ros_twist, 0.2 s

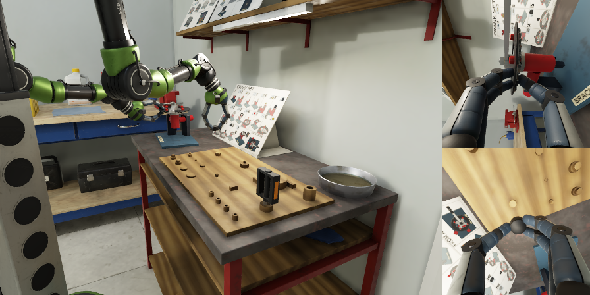R 500 -361 982, -3 1 -100, -45 89 2, 18, tips 0 -16 145, 12 19 147, -12 18 146. L 623 -44 1005, 80 -59 -9, -7 5 -100, 4, tips 0 10 145, 12 -11 146, -12 -11 146. Base. Camera -504 -705 1223, 91 29 -30, 31 -95 1

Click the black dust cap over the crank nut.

right_twist: {linear: {x: 0.157, y: 0.163, z: 0.087}, angular: {x: 0.03, y: 0.04, z: 0.01}}
right_gripper: {position: 0.003}
right_thumb: {thumb_x: 0.000, thumb_y: 0.000, thumb_z: 0.000}
right_index: {index_x: 0.000, index_y: 0.000, index_z: 0.000}
right_middle: {middle_x: 0.000, middle_y: 0.000, middle_z: 0.000}
left_twist: {linear: {x: 0.000, y: 0.000, z: 0.000}, angular: {x: 0.00, y: 0.00, z: 0.00}}
left_gripper: {position: 0.000}
left_thumb: {thumb_x: 0.000, thumb_y: 0.000, thumb_z: 0.000}
left_index: {index_x: 0.000, index_y: 0.000, index_z: 0.000}
left_middle: {middle_x: 0.000, middle_y: 0.000, middle_z: 0.000}
cmd_vel: {linear: {x: 0.000, y: 0.000}, angular: {z: 0.00}}
